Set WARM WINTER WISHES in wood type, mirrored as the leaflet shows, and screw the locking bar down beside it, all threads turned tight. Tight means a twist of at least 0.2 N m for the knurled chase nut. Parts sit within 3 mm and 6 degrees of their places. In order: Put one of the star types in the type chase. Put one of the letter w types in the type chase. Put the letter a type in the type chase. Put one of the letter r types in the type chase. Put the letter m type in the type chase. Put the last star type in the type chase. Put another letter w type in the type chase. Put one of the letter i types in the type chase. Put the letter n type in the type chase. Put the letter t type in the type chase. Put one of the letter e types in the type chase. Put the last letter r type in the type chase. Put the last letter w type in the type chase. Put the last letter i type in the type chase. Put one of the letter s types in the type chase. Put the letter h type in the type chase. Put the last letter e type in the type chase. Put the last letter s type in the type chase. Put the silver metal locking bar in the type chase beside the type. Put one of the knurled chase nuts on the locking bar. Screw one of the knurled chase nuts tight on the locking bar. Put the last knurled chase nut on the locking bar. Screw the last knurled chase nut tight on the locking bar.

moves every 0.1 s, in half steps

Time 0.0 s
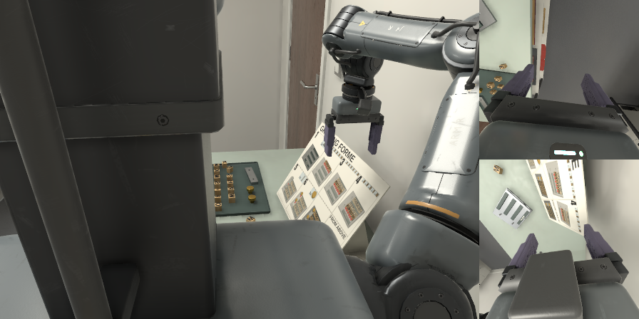C527 R563592444500600500600500505094e580522371 L413619453500600500400500495094e388537383

hold
R500496500 L500496500
R500488500e500488500 L500488500e500488500
R500478500e502478500 L500478500e500476500
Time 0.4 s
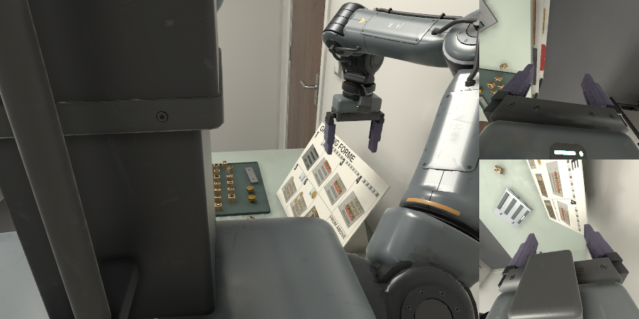C527 R563589443500600500600500505094e580521371 L413617453500600500400500495094e388535383

R500470500e502468500 L500468502e500468500
R500462500e498462500 L500460500e500462500
R500450500e494456500 L500450500e502456498
R500450500e496456500 L500452500e502456500
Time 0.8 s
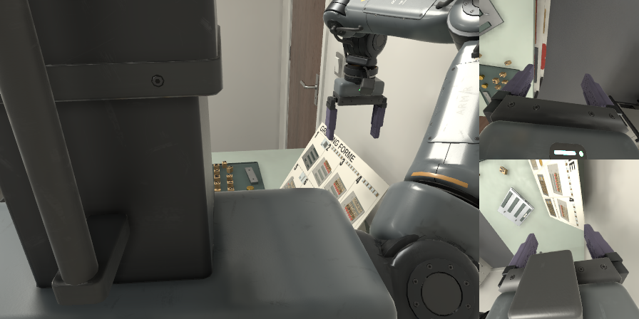C527 R563580443500600500600500504094e580513371 L413607453500600500400500495094e389527383

R500456500e498458500 L500456500e502458500
R500462500e500460500 L500462500e500462500
R500462500e500462500 L500462500e500462500
R500464500e500462500 L500464500e500462500
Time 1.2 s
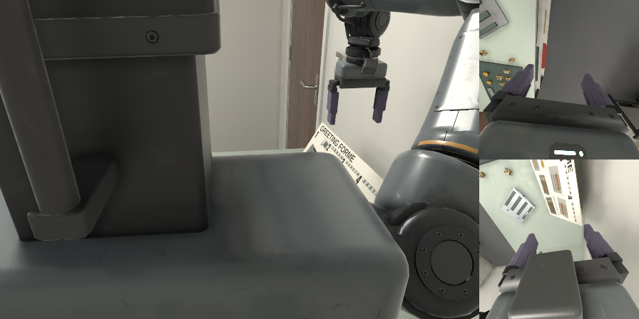C527 R563571443500600500600500505094e579504371 L413598453500600500400500495094e389518383

R500462500e500462500 L500462500e500462500
R500462500e500462500 L500462500e500462500
R500464502e502462500 L500464500e500464500
R500464500e500462500 L500464500e500462500
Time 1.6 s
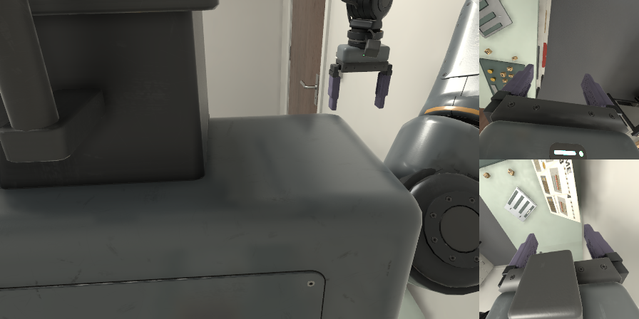C527 R563562444500600500600500505094e579495371 L413590453500600500400500495094e389509383

R500464500e502462500 L500464500e500462500
R500458500e500460500 L500458500e500460500
R500458500e500460500 L500458500e500460500
R500460500e500460500 L500460500e500460500
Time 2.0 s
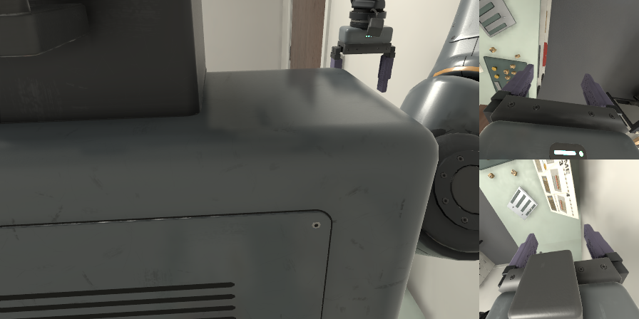C527 R563553444500600500600500505094e579486371 L413581453500600500400500495094e389500383

R500462500e500460500 L500462500e500462500
R500462500e500460500 L500462500e500462500
R500462500e500462500 L500462500e500462500
R500464500e502464500 L500464500e500462500
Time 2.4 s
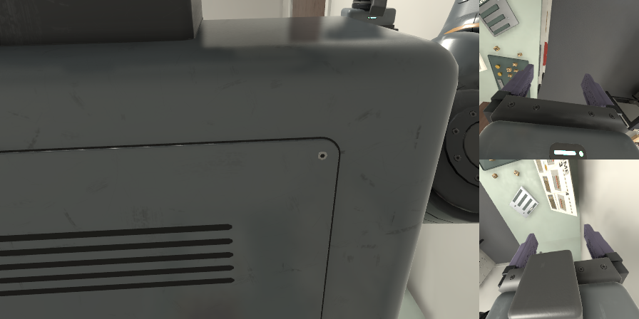C527 R563545444500600500600500505094e579477371 L413572453500600500400500495094e389492383

R500472500e506466502 L500470500e498466502
R500482500e506474502 L500482500e498476502
hold
hold
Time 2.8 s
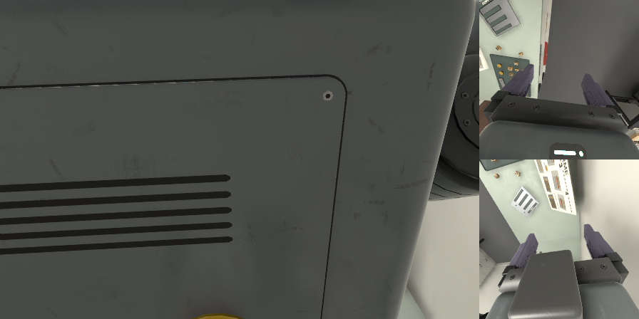C527 R563542444500600500600500505094e580472371 L413569453500600500400500495094e388486383

hold
hold
hold
R502498496502500500500 L499504492
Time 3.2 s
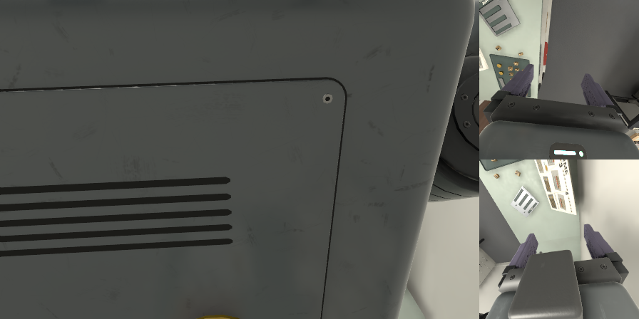C527 R563542443500600500600500505094e580472371 L413569453500600500400500495094e388487383

R501498492506500500500e515492481 L497510482
R501500486510500501500e528490464 L492524462
R501500482516502501500e541490449 L484540441
R501500478524502500500e554496438 L479556419
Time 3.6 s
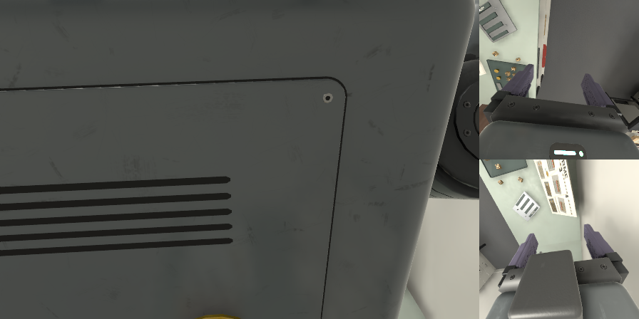C527 R563542440500599511600500504094e586470364 L411576442500600500400500495094e379488379

R501498478528502500500e562508436 L476564407
R501498480526502502500 L475568399
R502500500500500498500 L514480531e527492514
hold
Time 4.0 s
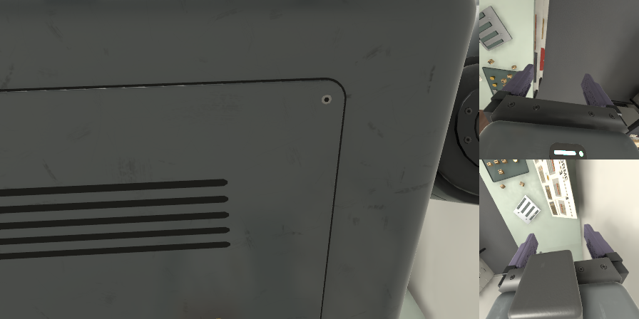C527 R563542439501599515600499504094e590470359 L409579438500600501400500496094e370490374

hold
hold
hold
hold
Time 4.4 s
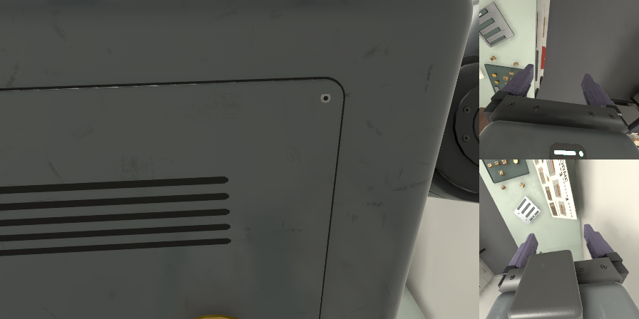C527 R562542439501599515600499504094e590470359 L409579438500600500400500495094e373489376

R500500500e490486493
Re483478489
R500498500
L500500500
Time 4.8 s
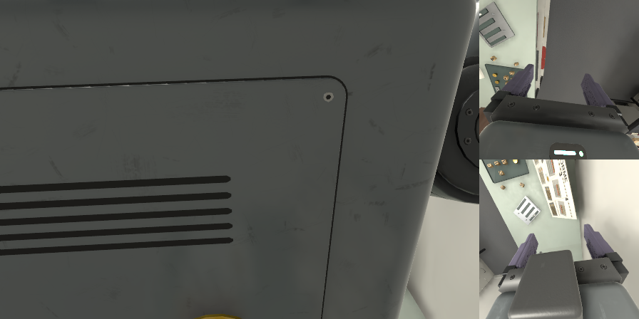C527 R563542439501599515600499504094e588468358 L410579438500600500400500495094e373489376

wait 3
R500500500 B500501499
B501503495
B502507489
B504513482
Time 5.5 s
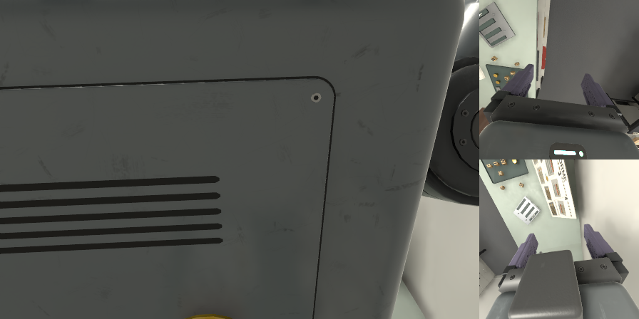C527 R563542438501599515600499502094e587468356 L410579440500600500400500497094e373489378

B505518475
B506521468
B508525462
B509529456
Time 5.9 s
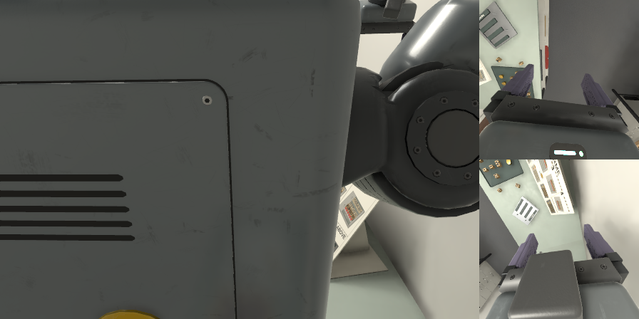C527 R566542432502599515600499493094e582468348 L414579448500600500400500507094e371489391

B511533451
B512537446
B513540441
B514543436
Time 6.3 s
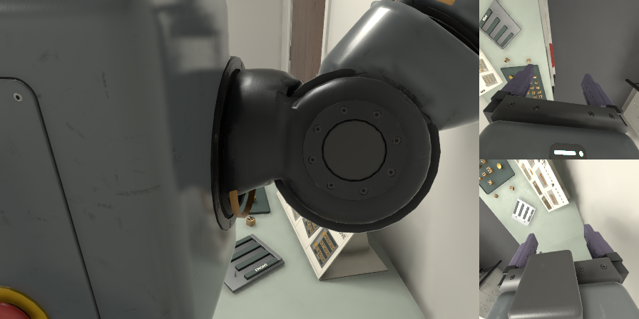C527 R569542422504599514598499478094e571468336 L421579460500600500402500521094e370489413

B515545433
B516548429
B517550426
B518551422
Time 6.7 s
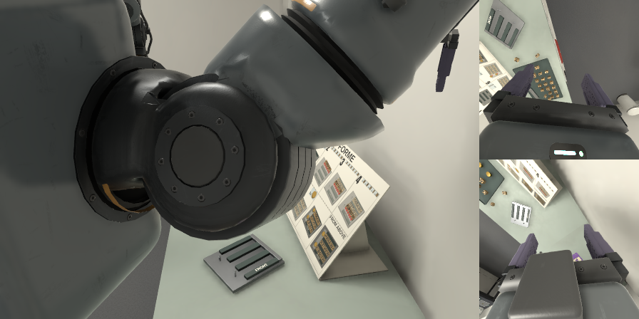C527 R571542405507599513589499455094e554468322 L436579478500600500410500544094e375489441

B519552421
B519553420
B519554419
B519555418
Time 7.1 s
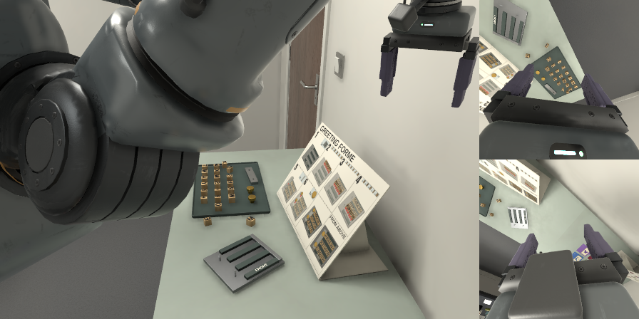C527 R569542388510599511576499434094e532468311 L457579492500600500424500565094e388489471

B519555417
B519554418
B519553420
B518552422
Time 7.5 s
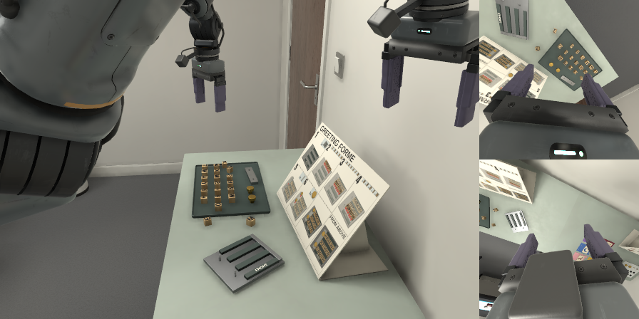C527 R562542371513599508556499417094e507468306 L480579500500600500443500582094e408489498

B518551424
B517549427
B516547430
B515544434
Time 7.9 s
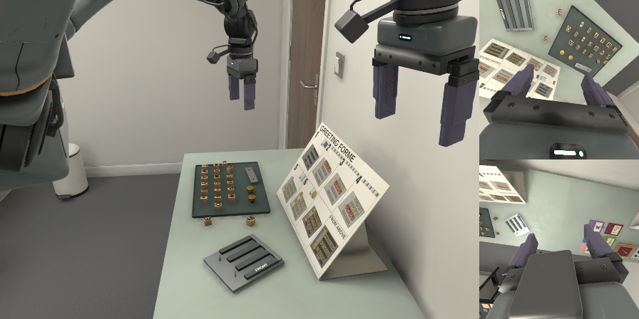C527 R553542358514599504536499407094e484468308 L502579503500600500463500593094e432489517

B514541438
B512538443
B511535448
B510532453
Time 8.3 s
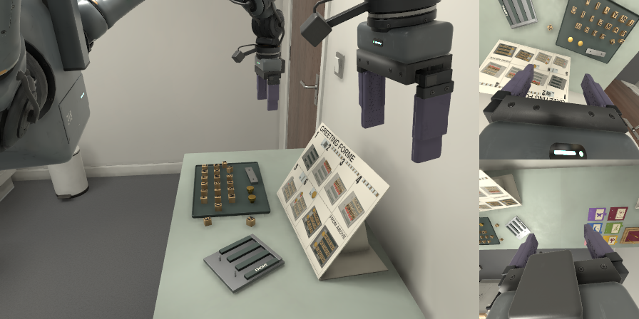C527 R543542350515599502519499402094e467468312 L520579501500600500481500598094e453489527

B509528459
B507523465
B506519471
B504515478
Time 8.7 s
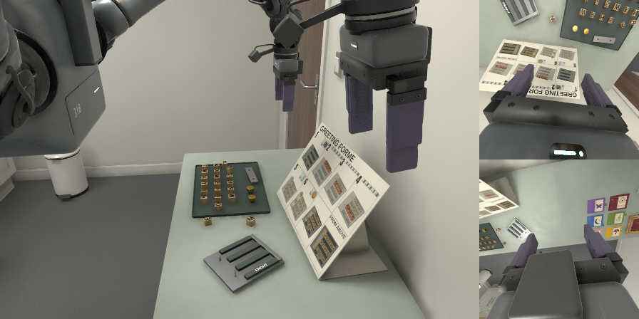C527 R537542345515599500507499400094e457468317 L530579498500600500492500600094e467489532

B503511484
B502506491
hold
hold
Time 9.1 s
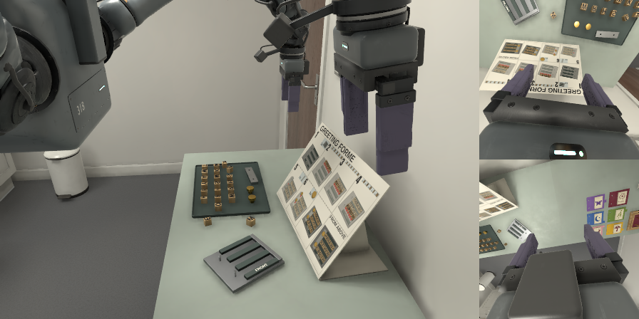C527 R535542344515599500504499400094e454468318 L534579497500600500495500600094e471489533

L492506501
L482514503
L464528506
L445542512
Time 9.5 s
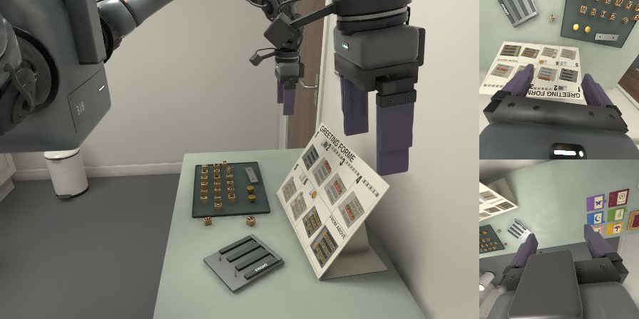C527 R535542344515599499504499400094e454468318 L530581497500600500495500600094e470491536

L423558515500498500500
L411568516e466546562
L417564515e468548556
L431554512e471536544
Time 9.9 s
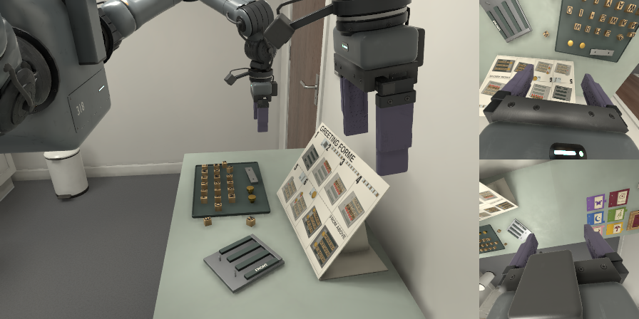C527 R535542344515599500504499400094e454468318 L513595501500600500494500600094e462499549

L446542509500498500500e478524529
L458530507
L472520506
L482514503
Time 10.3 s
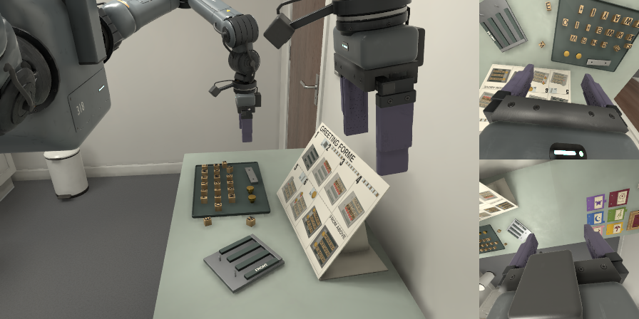C527 R535542344515599500504499400094e454468318 L502604503500600500493500600094e459504554

L490508503
L496504500
L498502500
hold
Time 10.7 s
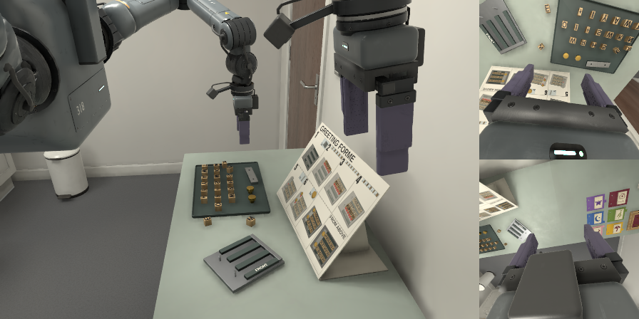C527 R535542344515599499504499400094e454468318 L500605503500600500493500600094e458505555

hold
hold
L496506500500502500500
L490514503500506500500e497518508
L480530507500518500500e491532517
